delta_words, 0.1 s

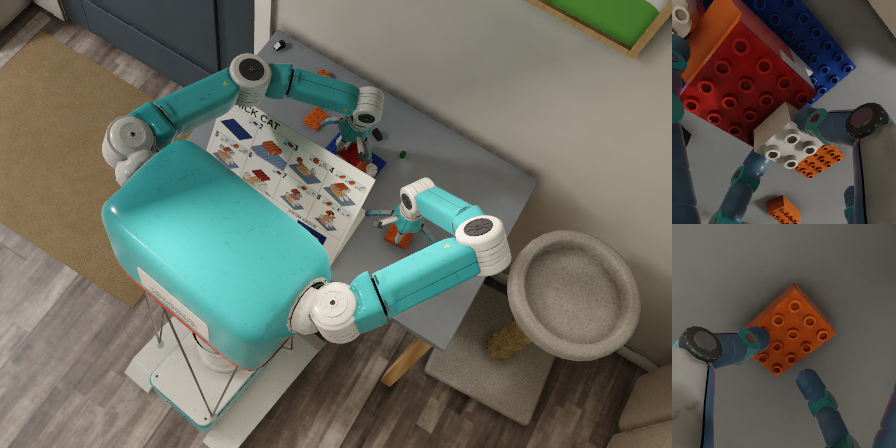R 358 1676 699, 0 100 0, 40 0 92, 29, tips 0 -21 123, 96 0 109, 0 21 123, -96 0 109. L 211 1640 932, -13 99 9, -59 0 -81, 25, tips 0 18 121, 75 0 122, 0 -20 122, -75 0 122. Base. Camera 1732, 10 92 39, 99 -11 0

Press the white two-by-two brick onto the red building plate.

R away 1 open 1t500500500i500500500m500500500r500500500 L up 1 tipaway 0 close 15t500473482i501500500m500539469r500500500 B500500500
